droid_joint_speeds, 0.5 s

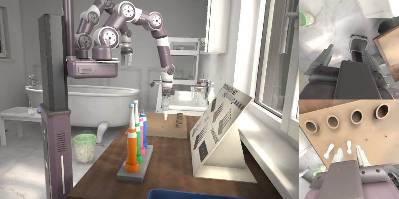R joints 4 36 50 77 -1 17 39, 423 -215 84, -1 0 -100, -68 -74 1, 43. L joints 14 23 5 110 0 41 -15, 424 283 318, 0 0 -100, 0 -100 0, 94. Torso joints 831. Base. Camera -372 -1203 370, 56 81 -19, 83 -56 3

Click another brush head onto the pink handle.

[0.00, 0.35, 0.00, -0.23, -0.01, -0.12, 0.01, 0.54, 0.00, 0.00, 0.00, 0.00, 0.00, 0.00, 0.00, 0.00, 0.000, 0.000, 0.000, 0.000]
